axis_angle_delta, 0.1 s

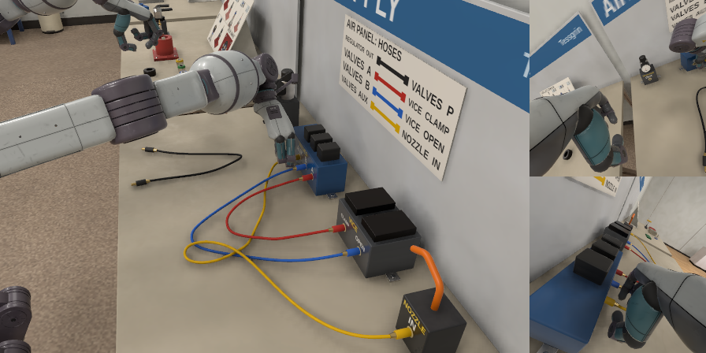R 954 -77 32, 9 -6 -99, -17 -98 4, 13, tips 24 35 134, 26 82 135, 8 54 93. L 670 340 256, 1 -1 -100, -97 -24 0, 13, tips 24 -35 133, 26 -82 135, 8 -54 93. Base. Camera 515 -1001 678, 31 76 -56, 92 -38 -1

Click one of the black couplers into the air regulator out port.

right position: -0.4 0.1 1.1; gripper: 1.4; thumb: 0.0 -0.1 -0.1; index: 0.0 0.0 0.0; middle: 0.0 0.0 0.0
left position: -0.5 -2.9 -1.9; rotation: -0.12 -0.01 -0.99 9.6; gripper: 1.3; thumb: 0.0 0.0 0.0; index: 0.0 0.0 0.0; middle: -0.1 0.0 0.0
base: 0.0 0.0 0.0
